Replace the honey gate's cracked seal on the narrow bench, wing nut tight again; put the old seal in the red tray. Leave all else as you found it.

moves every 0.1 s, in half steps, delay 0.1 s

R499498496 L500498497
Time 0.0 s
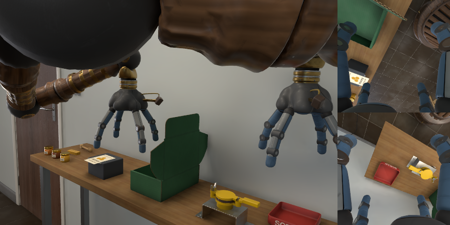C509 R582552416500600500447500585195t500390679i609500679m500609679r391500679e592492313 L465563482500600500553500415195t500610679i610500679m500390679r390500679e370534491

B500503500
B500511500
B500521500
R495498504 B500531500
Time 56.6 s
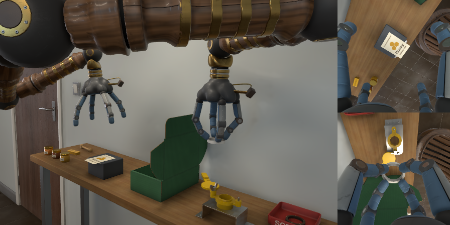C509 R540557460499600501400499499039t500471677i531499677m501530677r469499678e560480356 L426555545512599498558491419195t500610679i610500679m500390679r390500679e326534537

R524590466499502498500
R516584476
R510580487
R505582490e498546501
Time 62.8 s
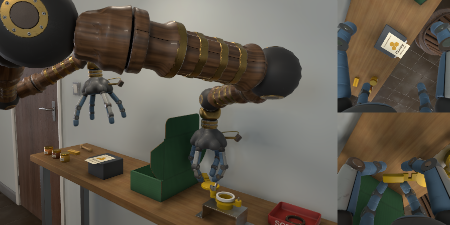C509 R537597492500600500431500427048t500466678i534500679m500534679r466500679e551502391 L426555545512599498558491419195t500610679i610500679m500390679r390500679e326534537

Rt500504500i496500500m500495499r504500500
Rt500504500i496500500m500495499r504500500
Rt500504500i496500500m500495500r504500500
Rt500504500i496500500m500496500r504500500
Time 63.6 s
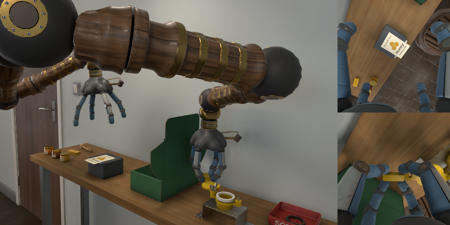C509 R537597492500600500431500427033t500474679i526500679m500527679r474500679e552502391 L426555545512599498558491419195t500610679i610500679m500390679r390500679e326534537

Rt500503499i497500498m500496498r503500498
Rt500508497i492500495m500490495r509500495
Rt500511496i487501493m501485493r515500493
Rt500510496i486501493m501485493r516499493
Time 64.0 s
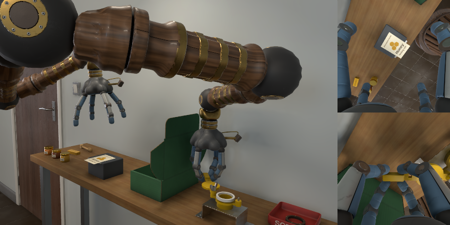C509 R537597492500600500431500427029t500476678i523499678m499525678r475501678e552502391 L426555545512599498558491419195t500610679i610500679m500390679r390500679e326534537

Rt500509496
Ri488503494m503487494r513496494
hold
Rm504488494
hold
R502498499500502500500i489505494r513494493
R513496497500514500500
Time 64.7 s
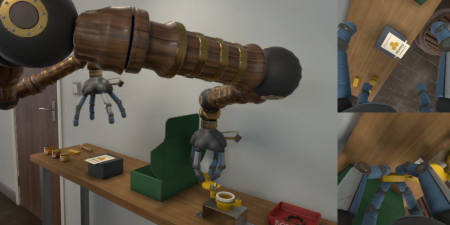C509 R537597492500600500431500428026t500477678i522498677m498523678r477503678e552502391 L426555545512599498558491419195t500610679i610500679m500390679r390500679e326534537

R529492494500528500500e502496496
R549492490500544500500e503496492
R565492484500560500500t500509495i489506495m505488494r512493494e504504486
R573494469500572500500e508506475
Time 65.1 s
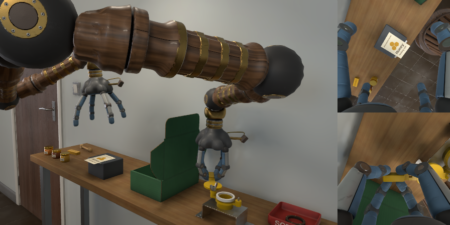C509 R545596491500600500414500449026t500477678i522498677m498523678r477502678e553502388 L426555545512599498558491419195t500610679i610500679m500390679r390500679e326534537

R577494455500580500500e511504464
R570496443500582500500e514504454
R561498432499580498500i489506494m506488494r512492494e514500446
R549498424497580500500e513500439
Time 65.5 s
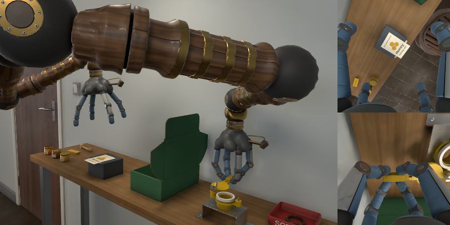C509 R562595482500600501400500508026t500478677i521498678m497523678r476503678e556502377 L426555545512599498558491419195t500610679i610500679m500390679r390500679e326534537

R547500407496582498500t500503498i491501495m504485493r517494492e514502430
R549504388496584498500i496499497m507481491e514502415
R544508370494586500500t500499501i499497499e511502409
R505500490500498500500r535470489 B500500500
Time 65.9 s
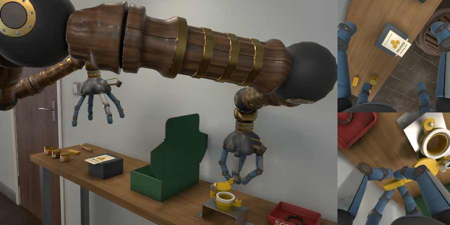C509 R563594475499600504416497554034t500485674i511501672m486538682r457530681e558503368 L424556546513599498559491420195t500610679i610500679m500390679r390500679e325534537

R504500489501504502500
hold
Rr527477490
hold
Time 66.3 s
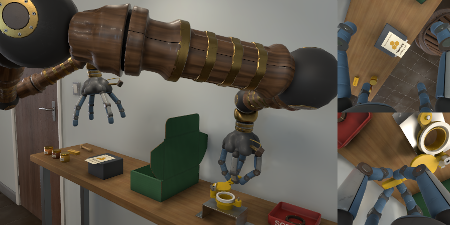C509 R562594477497600507416494553028t500484674i511500672m491531681r464523681e558505368 L425555545512599498559491419195t500610679i610500679m500390679r390500679e325534537

hold
R512498474e501490504
R512498477 L500496494
R510498478
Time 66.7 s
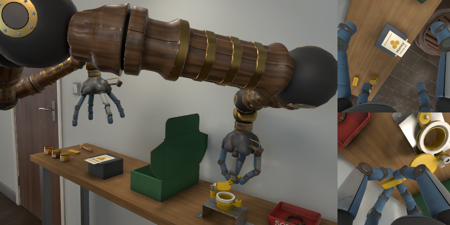C509 R562594477497600506416494554027t500484674i511500672m491531681r464523681e558503369 L425555546512599498559491419195t500610679i610500679m500390679r390500679e325534537

R509498479
R510500481r527478490
R510500481
R509498482
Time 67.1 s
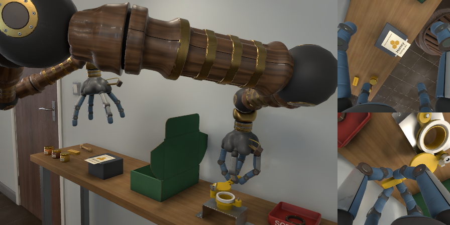C509 R561595477497600506416494554026t500484674i512499672m492530680r465521680e558503370 L425555546512599498559491419195t500610679i610500679m500390679r390500679e325534537

R509500482
R509500482
R509498482
hold
hold
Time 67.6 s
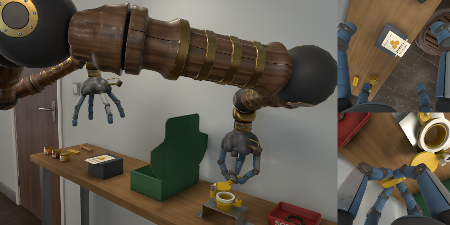C509 R561595478497600506416495554025t500484675i513498672m494528680r467520680e558504370 L425555546512599498559491419195t500610679i610500679m500390679r390500679e325534537

hold
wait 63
R507500486496488498500m504482491r524483491
R508500491495472497500t500498501i502502501m504485493r521483492
R507500496493458495500t500492502i510502504m504494496r512485495
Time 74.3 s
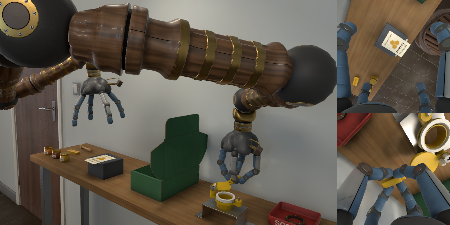C509 R561595478497600505412496548024t500484675i513497672m494527680r468518680e557503372 L425555546512599498559491419195t500610679i610500679m500390679r390500679e325534537

R506502500493450495500t500487504i516502506m504502499r503486498e494490536
R504502502493450495500t500488503i516502505m504504499r500488499
R503500503493454495500t500494502i510501503m505502499r501489499
R503500503497470497500t500493501i509501501m506506499r496489499
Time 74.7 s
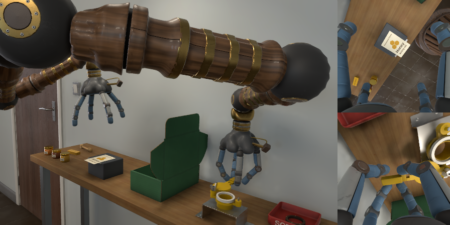C509 R562595480500600500401500514040t500471678i528500678m494531679r469509679e556502378 L425555545512599498558491419195t500610679i610500679m500390679r390500679e325534537

R502500499m507505499r496488499
R502500496499498498500m507505499r496490499
Rm507502500r498491499
R500504497m506501500r500492499
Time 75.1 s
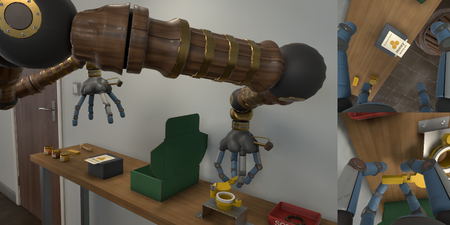C509 R562595480500600499400500506052t500466679i535500678m499537678r463500679e556502379 L425555545512599498558491419195t500610679i610500679m500390679r390500679e325534537

R496510498500496500500m505499500
R485510510500480500500r502495499
R470504523500462500500m502498500r503497500e490500535
R455500530500450500500m500498501r502502501e490492540
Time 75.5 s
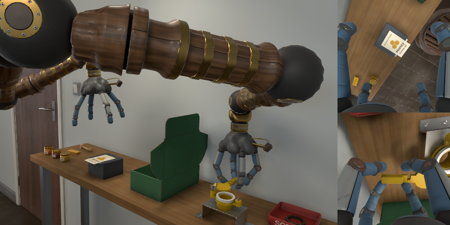C509 R560597482500600499400500496052t500466679i535500679m504537678r463494678e555503382 L425555545512599498559491419195t500610679i610500679m500390679r390500679e325534537

R448498531500446500500m497498501r502505501
R447498524500450500500m496498501r501505501
R455494515500456500500m497499500r501504500
R474474506500474500500r500502500
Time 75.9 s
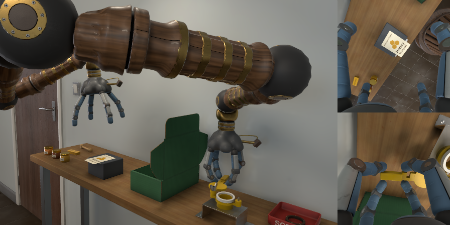C509 R549597489501600499409500458050t500466679i535500679m501535679r465499679e553502388 L425555546512599498559491419195t500610679i610500679m500390679r390500679e325534537

R492452497t500503500i498500501m499496500r503501500e503472500
R498444473501508502500t500505500i496500501m500494500r505500500e510466481
R500448448500520500500t500505500i495500500r505500500
R498468418500532500500t500505500i494500500m500494500r506500500
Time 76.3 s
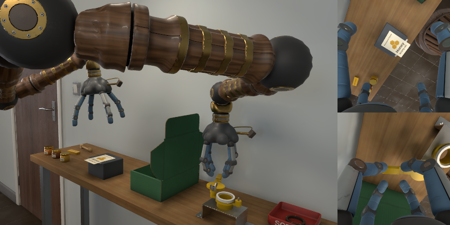C509 R547587486501600499410501456043t500469679i533500680m500531679r468500679e556495382 L425555546512599498559491419195t500610679i610500679m500390679r390500679e325533536

R498490396500540500500t500502499i496500498m500496498r503500498
R502498388501544502500t500505497i491500496m500491496r508500496e518494401
R500502389500542503500t500501499i498500499m500498499r502500499
R499512409498534501500t500504499i494500498m500494498r506500498
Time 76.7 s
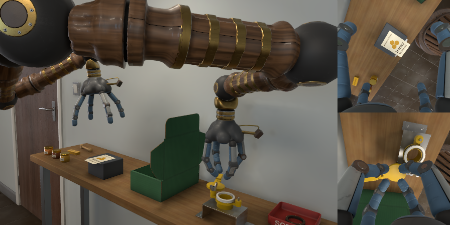C509 R547585464501600500401501484030t500474677i525500677m500524677r475500677e560493359 L425555545512599498559491419195t500610679i610500679m500390679r390500679e325534537

R498522433498526501500t500506498i492500497m500491497r509500497
R499534462498514501500t500508497i488500495m500488495r512500495
R500538484t500497502i504500503m500506503r495500503
R499524496
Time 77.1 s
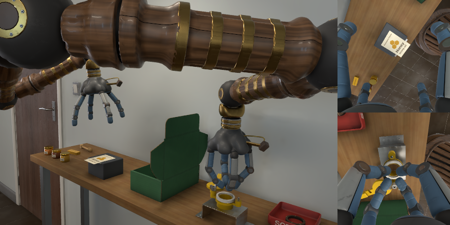C509 R547591452501600499400501500015t500480675i517500674m500515674r484500674e560498351 L425555545512599498559491419195t500610679i610500679m500390679r390500679e324534537

hold
L499498496
hold
R499498498m500501500e501492507
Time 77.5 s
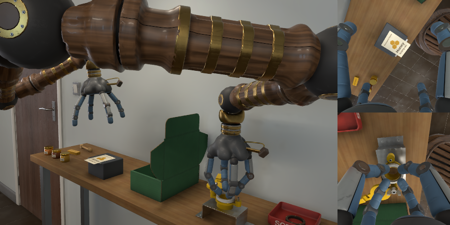C509 R547593452501600499400501500033t500474679i526500679m500526679r474500679e560498351 L425555546512599498559491419195t500610679i610500679m500390679r390500679e325534537

R497500505e501496510
R495502510501498502500
R495506507
R497508500
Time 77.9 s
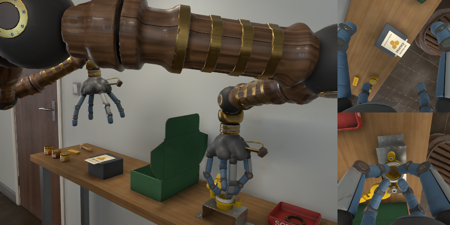C509 R546593453500600499400500499034t500473679i526500679m500527679r474500679e560498353 L425555546512599498559491419195t500610679i610500679m500390679r390500679e325534537

R499510496
R499512496
R499518496
R499522496
